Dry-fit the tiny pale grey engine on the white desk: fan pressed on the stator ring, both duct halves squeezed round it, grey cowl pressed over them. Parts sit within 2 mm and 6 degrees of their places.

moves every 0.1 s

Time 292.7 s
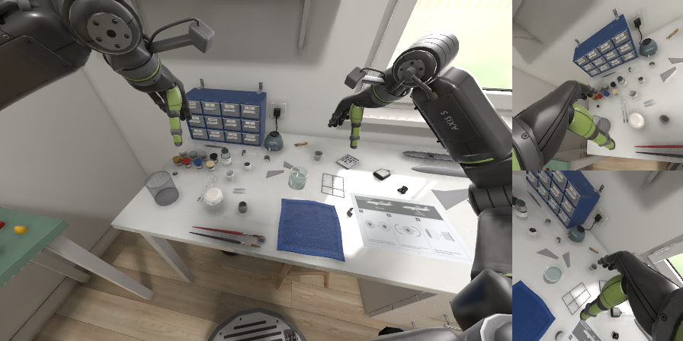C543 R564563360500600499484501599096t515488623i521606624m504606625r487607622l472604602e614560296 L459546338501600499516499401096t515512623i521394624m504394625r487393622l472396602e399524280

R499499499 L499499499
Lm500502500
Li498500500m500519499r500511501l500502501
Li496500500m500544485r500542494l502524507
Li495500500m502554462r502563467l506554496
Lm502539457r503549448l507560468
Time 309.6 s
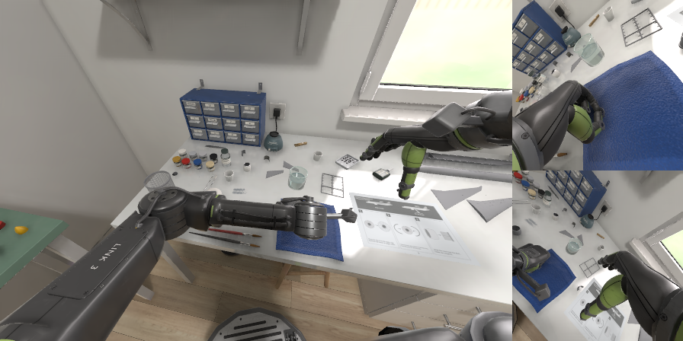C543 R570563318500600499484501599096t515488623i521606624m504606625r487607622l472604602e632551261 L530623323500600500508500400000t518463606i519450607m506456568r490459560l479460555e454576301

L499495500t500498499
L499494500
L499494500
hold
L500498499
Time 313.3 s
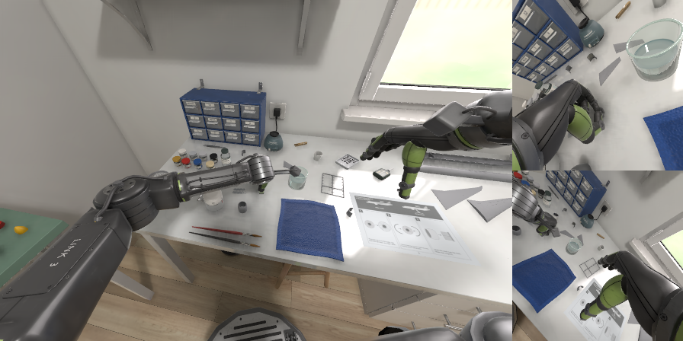C543 R571563318500600499484501599096t515488623i521606624m504606625r487607622l472604602e632551261 L505622358500600499508499400000t518463606i519450607m506456568r490459560l479460554e436571302

L499502499
L500502499
L500501499
L499501499
L499501499
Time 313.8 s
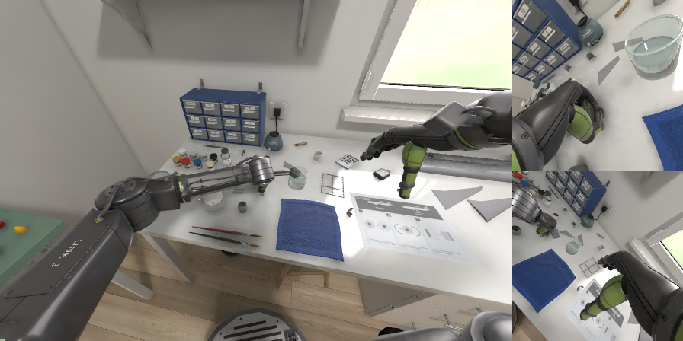C543 R571563318500600499484501599096t515488623i521606624m504606625r487607622l472604602e632551261 L505623358500600499508499400000t518463606i519450607m506456568r490459560l479460554e437572301

L499501499
L500502499
L500502499
L499499499
hold
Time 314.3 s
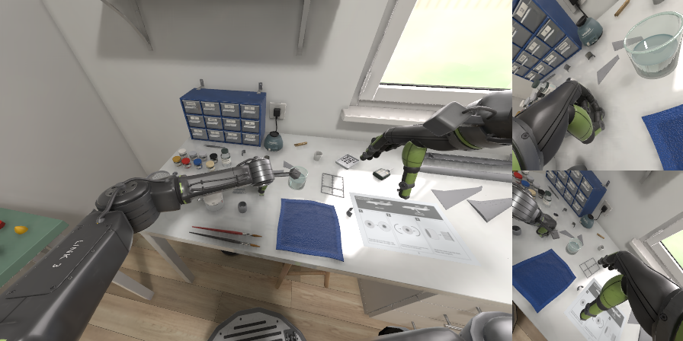C543 R571563318500600499484501599096t515488623i521606624m504606625r487607622l472604602e632551262 L505624358500600500508500400000t517463606i519450607m506456568r490459560l479460554e437572301

hold
hold
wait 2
L499498499t500498500
L499497499t500499500i500501499
Lt500501500i500499500
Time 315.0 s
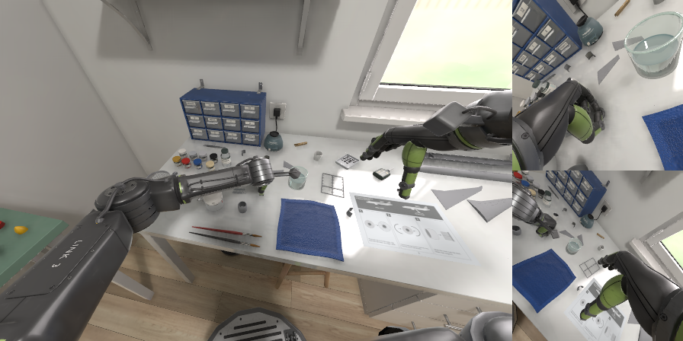C543 R571563318500600499484501599096t515488623i521606624m504606625r487607622l472604602e632551261 L505624358500600499508499400000t517463606i519450607m506456568r490459560l479460554e436572301

Lt500503500i500497501
Lt500506500i499490501m500500501r500500501l500500501
Lt499517500i497481500m500500502r500500502l500501502
Lt499510500i497483500m500501504r500501503l501501503
Lt499507500m500500505r500501503l501501503
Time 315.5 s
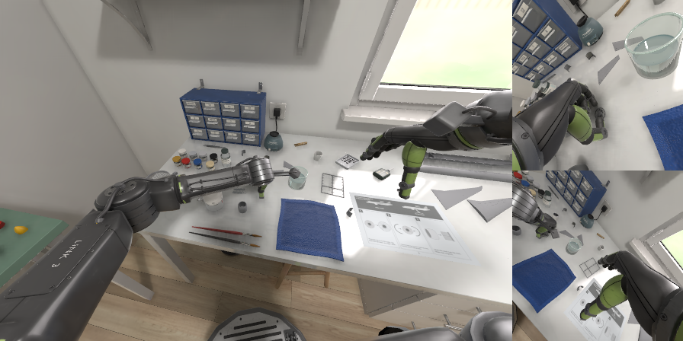C543 R571563318500600499484501599096t515488623i521606624m504606625r487607622l472604602e632551261 L505624358500600499508499400017t517477606i517432608m506457570r490460562l478461556e436572301

Lt500501500r500500502
L500493499i500499500r500500502l500500502
L500481500r500500502
L499468500501499500500
L496458500501496500500
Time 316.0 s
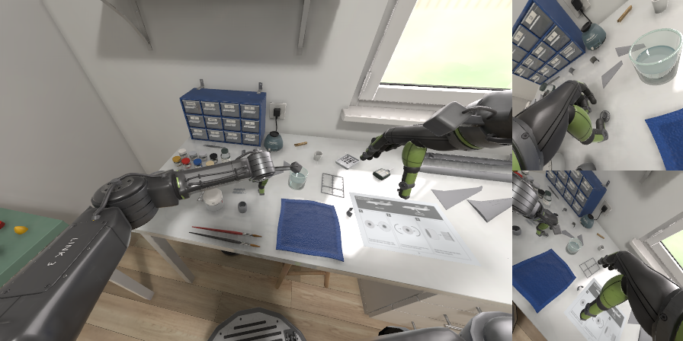C543 R571563318500600499484501599096t515488623i521606624m504606625r487607622l472604602e632551261 L505616358500600500509500400020t517477606i517429608m506456574r490460566l479461559e436569302

L486460502500492500500t500501500i500499500m500500501
L469472506500488500500e485482500
L455485509500485500500
L449494511500483500500
L449499511500482500500
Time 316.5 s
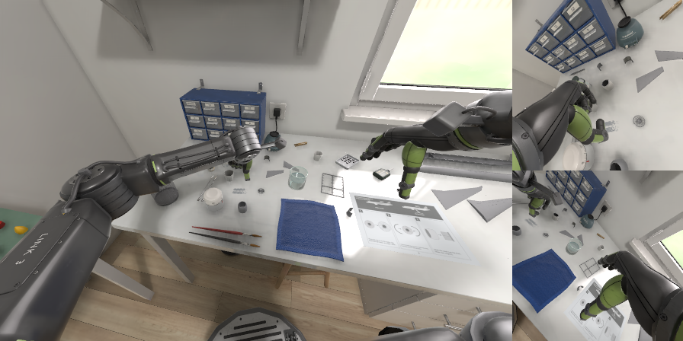C543 R570563318500600499484501599096t515488623i521606624m504606625r487607622l472604602e632551261 L488604362500600500532500405021t517478606i517428608m506457575r490460566l479461559e427562301

L450501510500481500500
L450501510500481500500
L450500510500481500500e484498495
L450500510500481500500e485496495
L450500510501481500500
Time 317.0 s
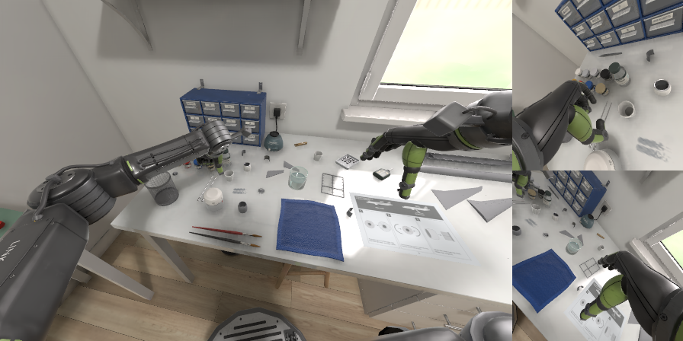C543 R571563318500600499484501599096t515488623i521606624m504606625r487607622l472604602e633551261 L461605367500600500563500422021t517478606i517428608m506457575r490460566l479461559e418562298

L450500510501481500500
L450500510500481501500
L451500510500481501500
L451500510501481500500
L451500510501482500500e498494501
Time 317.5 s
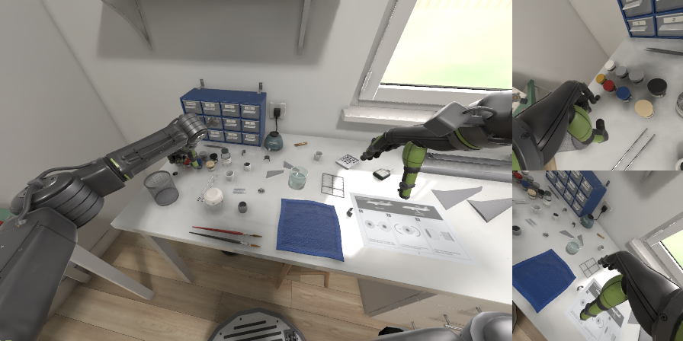C543 R571563318500600499484501599096t515488623i521606624m504606625r487607622l472604602e633551261 L434605373500600500587500450021t517478606i517428608m506457575r490460566l479461559e413563296

L452500509500482501500
L459499508500485501500
L471499506501489500500
L482499503501493500500
hold
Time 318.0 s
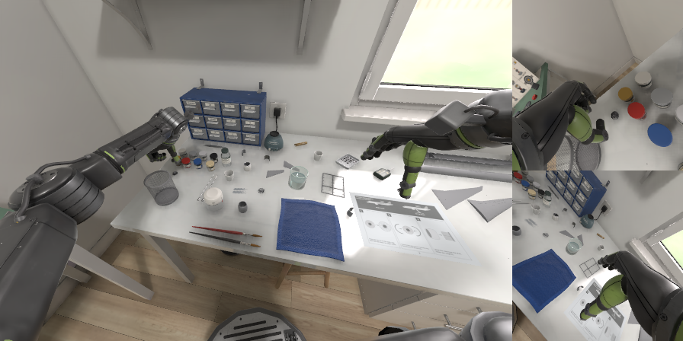C543 R571563318500600499484501599096t515488623i521606624m504606625r487607622l472604602e633551261 L415606377500600500596500473021t517478606i517428608m506457575r490460566l479461559e415560297

hold
hold
L499499499
hold
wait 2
L501509501
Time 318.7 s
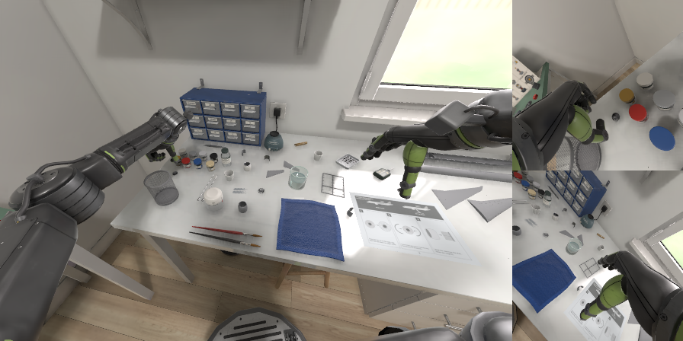C543 R571563318500600499484501599096t515488623i521606624m504606625r487607622l472604602e633551261 L415606377500600501596500473021t517478606i517428608m506457575r490460566l479461559e415560297

L503520504
L505530505
L504533504
L502528502
L500519500
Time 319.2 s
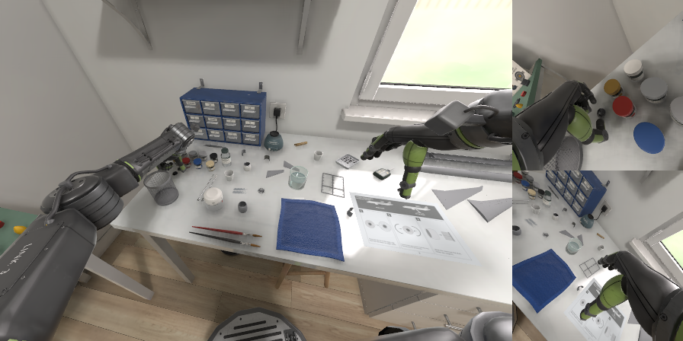C543 R571563318500600499484501599096t515488623i521606624m504606625r487607622l472604602e633551261 L417620380500600500596500474021t517478606i517428608m506457575r490460566l479461559e420567298

L500509499
hold
hold
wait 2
L498500499
L497502498
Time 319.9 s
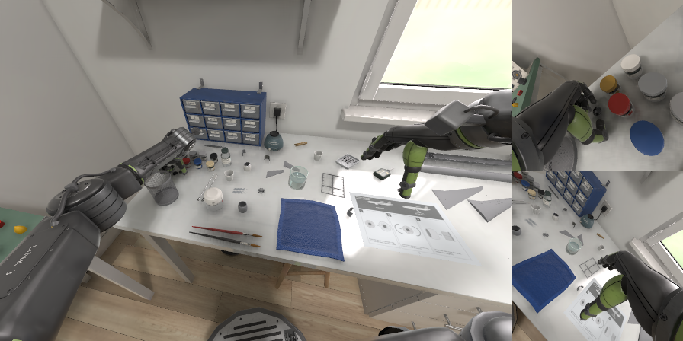C543 R571563318500600499484501599096t515488623i521606624m504606625r487607622l472604602e633551261 L417623380500600501596500474021t517478606i517428608m506457575r490460566l479461559e421569298

L497503498
L497502498
L497502498
L497503497
L498503497
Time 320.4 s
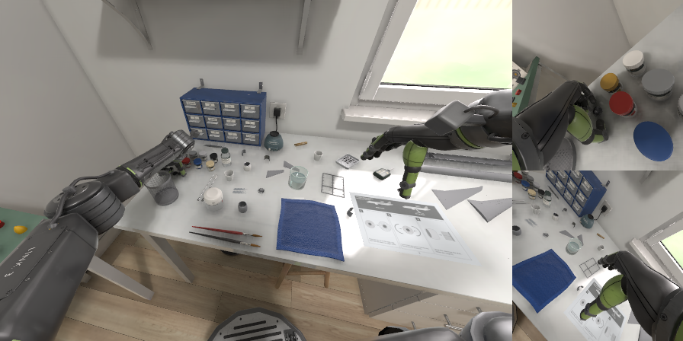C543 R571563318500600499484501599096t515488623i521606624m504606625r487607622l472604602e633551261 L415625379500600501596500474021t517478606i517428608m506457575r490460566l479461559e420570297

L497502498
L499499499i500499500
hold
L500499500
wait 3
L500498499
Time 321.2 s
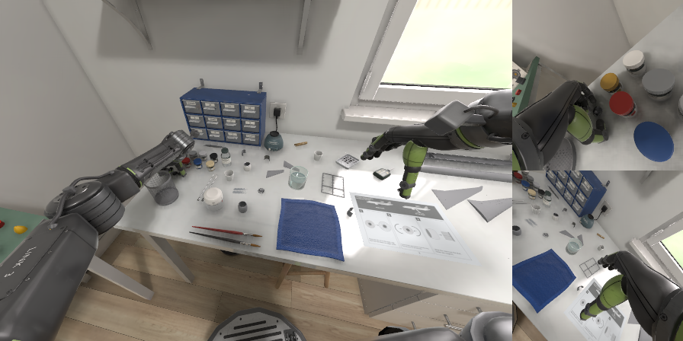C543 R571563318500600499484501599096t515488623i521606624m504606625r487607622l472604602e633551261 L415625379500600501596500474021t517478606i517427607m506457575r490460566l479461559e420570297

L500497499t500497500i500503500m500500498r500500498l500500499
Lm500500497r500500497l501500497
Li500503499m500500497r500500497
Lt501497500i501505500m500500502r500500502l500500501
hold
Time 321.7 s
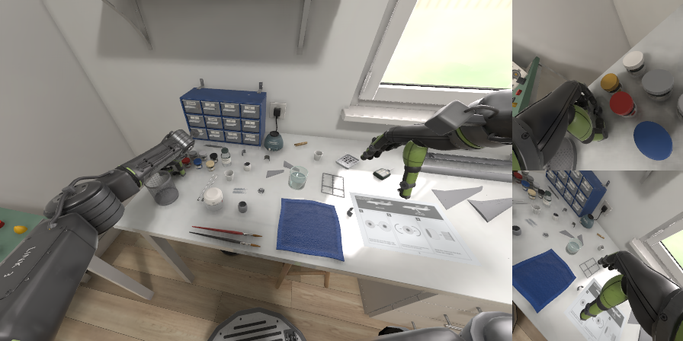C543 R571563318500600499484501599096t515488623i521606624m504606625r487607622l472604602e633551261 L415625379500600501596500474016t517475606i517432607m506457572r490460564l479461557e420570297

Lt500497500i500504501l500500502
Li500504500
Lt500497500i500505500
Lt500497500i500505500
Lt501497500i501505500
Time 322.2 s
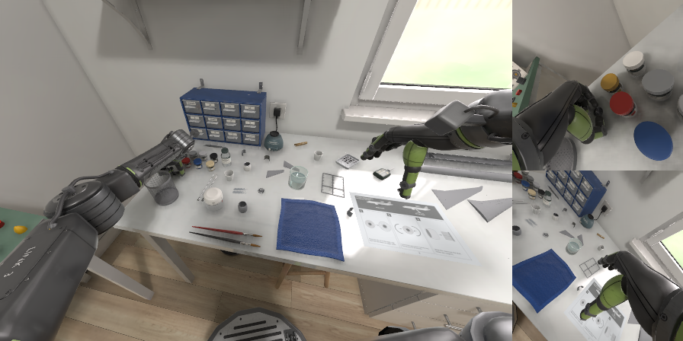C543 R571563318500600499484501599096t515488623i521606624m504606625r487607622l472604602e633551261 L415625379500600501596500474009t517471606i518438608m506457575r490460566l478461559e420570297

Lt500499499i500501499m500500499r500500499
Li500502498m500500497r500500497l501499498
Lt500497498i500504498
Lt500497499m500500497r500500497l501500497
Lm500500497r500500497l500500498
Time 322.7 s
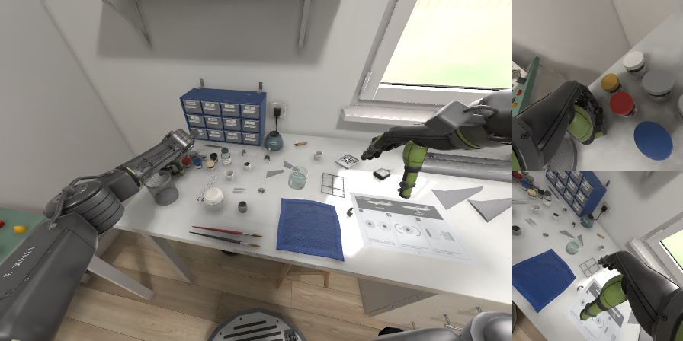C543 R571563318500600499484501599096t515488623i521606624m504606625r487607622l472604602e633551261 L415624379500600501596500474008t517471606i518438608m507456571r490460563l479460557e420570297

hold
Lm500500497r500499498l500499498
L499499499
L499494499
L499487500
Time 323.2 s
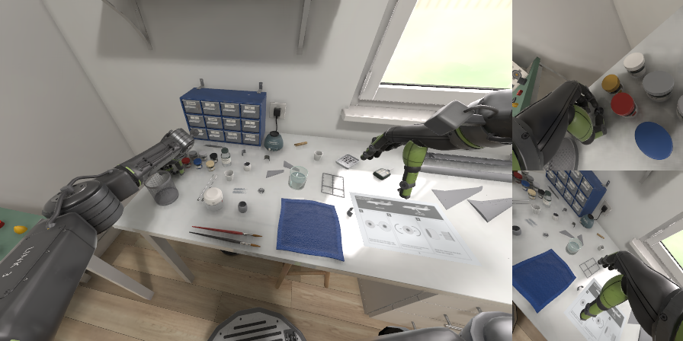C543 R571563318500600499484501599096t515488623i521606624m504606625r487607622l472604602e633551261 L415623379500600501596500474008t518470607i518438608m507456567r490459560l479459554e419569297

L499478500
L500470499
L500461499
L499457499
L499458499
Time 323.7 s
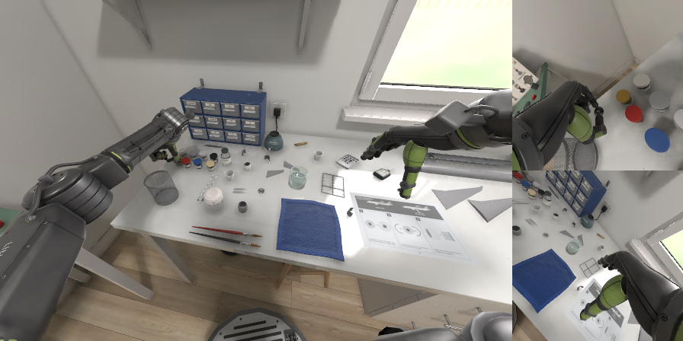C543 R571563318500600499484501599096t515488623i521606624m504606625r487607622l472604602e633551261 L415604379500600501596500473008t518470607i518438608m507456567r490459560l479459554e417562298

L499463499
L499472499
L500481499
L500490499
hold
